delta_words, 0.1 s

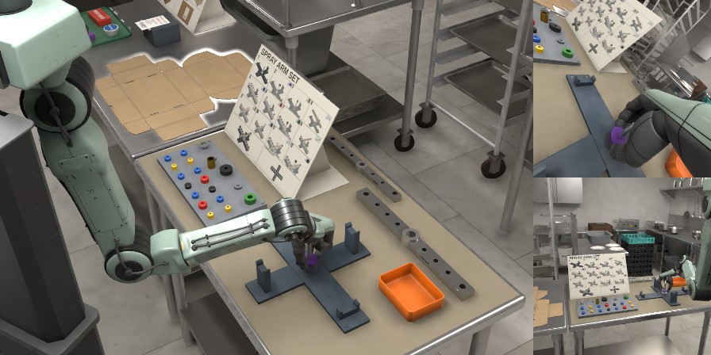R 52 1215 1219, 0 100 0, 51 0 86, 32, tips 20 30 149, 31 82 150, 8 81 150, -14 51 69. Base. Camera 1265, -3 62 78, 100 4 0

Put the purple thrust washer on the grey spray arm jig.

R down 12 tipaway 0 close 15t499505499i500499500m500496499r500500500 B500500500
